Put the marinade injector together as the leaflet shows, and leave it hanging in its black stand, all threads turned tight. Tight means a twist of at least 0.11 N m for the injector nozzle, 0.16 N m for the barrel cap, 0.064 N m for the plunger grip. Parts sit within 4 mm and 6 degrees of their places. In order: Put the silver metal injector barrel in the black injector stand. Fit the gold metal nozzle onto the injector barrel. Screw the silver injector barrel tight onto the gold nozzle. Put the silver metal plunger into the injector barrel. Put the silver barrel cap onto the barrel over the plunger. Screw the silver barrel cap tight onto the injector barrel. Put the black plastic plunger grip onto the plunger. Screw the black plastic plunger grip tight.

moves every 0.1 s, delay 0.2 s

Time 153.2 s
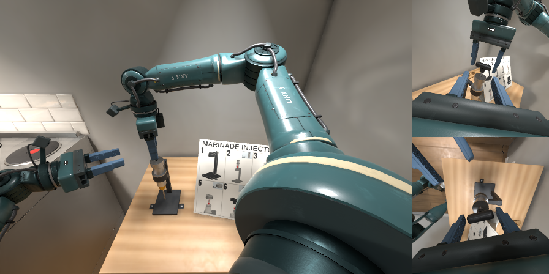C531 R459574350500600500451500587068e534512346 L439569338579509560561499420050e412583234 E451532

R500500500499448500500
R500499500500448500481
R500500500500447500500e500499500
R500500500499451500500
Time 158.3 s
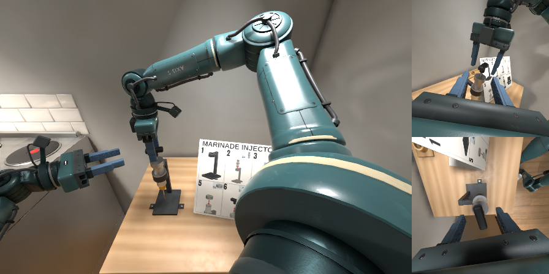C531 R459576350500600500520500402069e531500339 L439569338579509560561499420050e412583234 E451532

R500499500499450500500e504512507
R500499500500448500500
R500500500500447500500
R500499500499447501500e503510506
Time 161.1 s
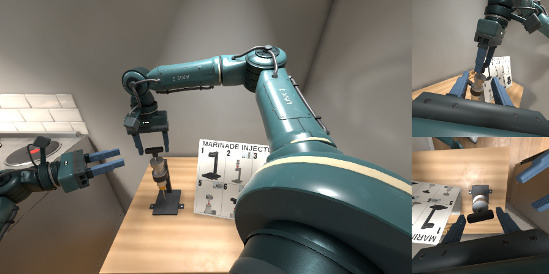C531 R459575350500600500402500480069e534513346 L439570338579509560561499420050e412583234 E451532

R500500500500501500460
R500501500500501500490
R500502500500506500490
R500504500500514499490
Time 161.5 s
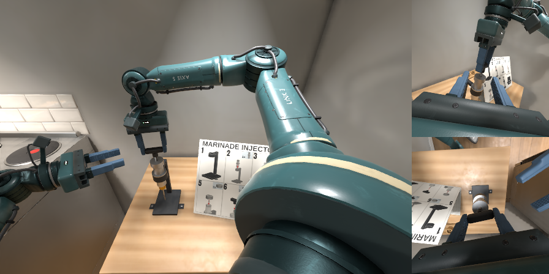C531 R459575350500600500402500481055e534513346 L439570338579509560561499420050e412583234 E451532

R500504500500531499500
R500504500500547500500
R500504500500555500500
R500504500500557500500
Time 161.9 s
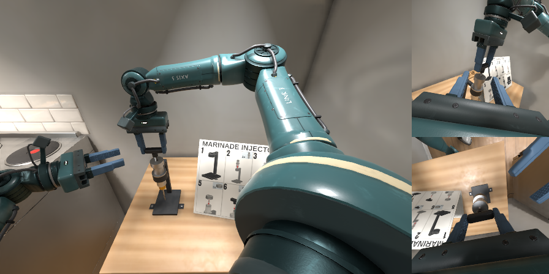C531 R459575350500600500401500514055e534511345 L439570338579509560561500420050e412583234 E451532

R500504500500557499500e498493496
R500504500500557499500e498494497
R501504500500557500500e498492496
R501504500501557500500e497491495
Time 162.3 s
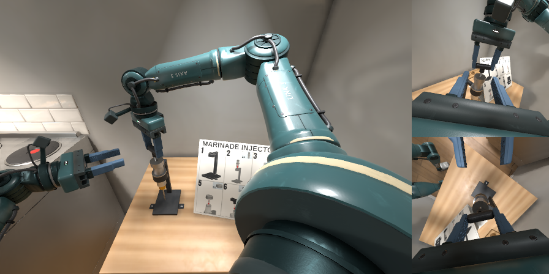C531 R459575350500600500443500582055e533507343 L439569338579509560561499420050e412583234 E451532

R500504500500557499500
R500504500500557499500
R501504500500557499500e498497498
R501504500500557499500e499501500
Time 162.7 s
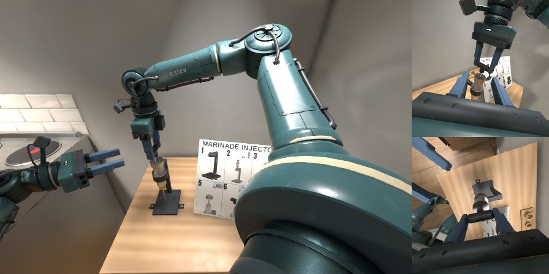C531 R459575350500600500523500597055e532502341 L439569338579509560561500420050e412583234 E451532

R501504500500557499500e499503502
R500504500500557499500e498500500
R501504500500556499500e499502501
R501504500500557499500e498501500
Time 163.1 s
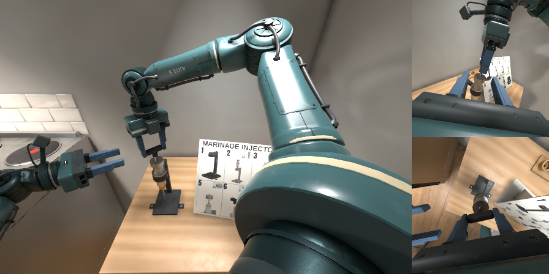C531 R459575350499600500583501556055e532502341 L439569338579509560561500420050e412583234 E451532

R501504500500557499500e499503502
R501504500500557499500e498500500
R501504500500557499500e499502501
R501504500500557499500e498500500
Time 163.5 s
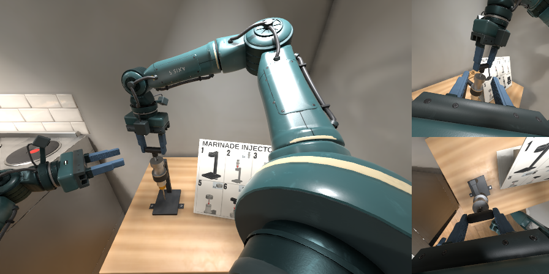C531 R459575350499600500597501476055e532503341 L439569338579509560561500420050e412583234 E451532

R501504500500557499500e496495497
R500504500500553499500
R501504500499533499500
R501504500499513500500
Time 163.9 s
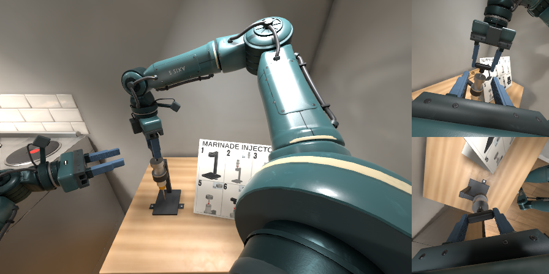C531 R459575350499600501547501412055e531501340 L439569338579509560561500420050e412583234 E451532

hold
hold
R500500500500500500500
hold
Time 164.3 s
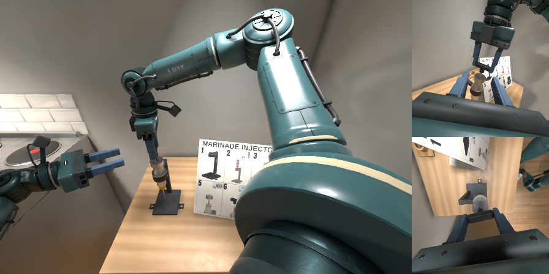C531 R459575350499600500520501402055e531499339 L439569338579509560561500420050e412583234 E451532

hold
hold
R500500500500500500513
hold
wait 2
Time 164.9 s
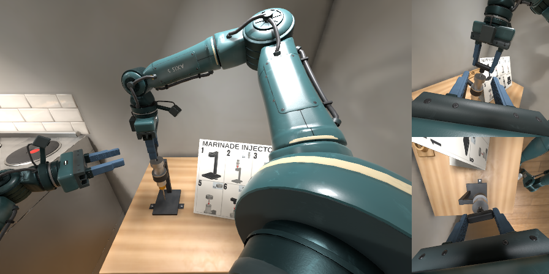C531 R459575350499600501520501402057e531499338 L439569338579509560561499420050e412583234 E451532

R500501500500499500500
R500502500499483499500
R500503500499462499500
R500502500499450500500e504512508
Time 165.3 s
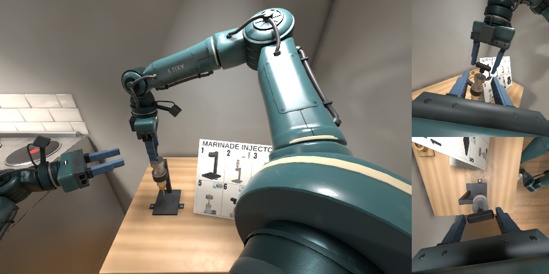C531 R459575350499600500523501403068e531500339 L439569338579509560561499420050e412583234 E451532

R500500499500447500500
R500499500500447501500
R500499500499447500500e504511506
R500499500499448500500
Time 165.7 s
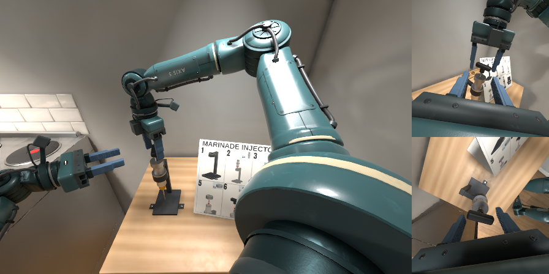C531 R459575349500600500582500443068e532504342 L439569338579509560561499420050e412583234 E451532

R500499500500448500500
R500499500500447501500e503509505
R500500500499447501500
R500501500499448500500
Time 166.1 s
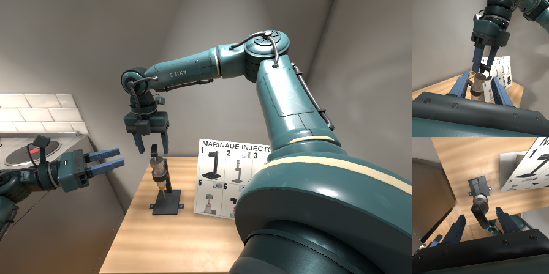C531 R459575349500600500600500508068e533507343 L439569338579509560561499420050e412583234 E451532

R500501500500448500500e501509504
R500500500500447500500
R500500500499448500500
R500500500499448501500
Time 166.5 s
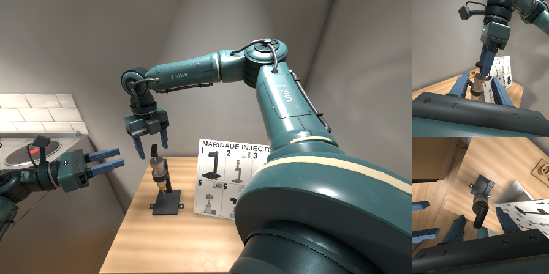C531 R459575350500600500565500576068e534511345 L439569338579509560561499420050e412583234 E451532

R500500500500447501500
R500500500500447500500
R500500500499447500500e499499500
R500500500499448500500e500495498
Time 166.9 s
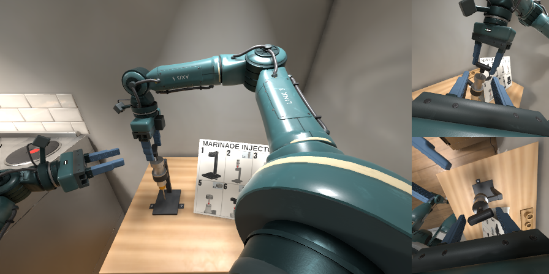C531 R459575350500600500482500598068e534513346 L439569338579509560561499420050e412583234 E451532

R500500500500448501492
R500500500500447500500
R500500500499447500482e499499500
R500500500499448500500
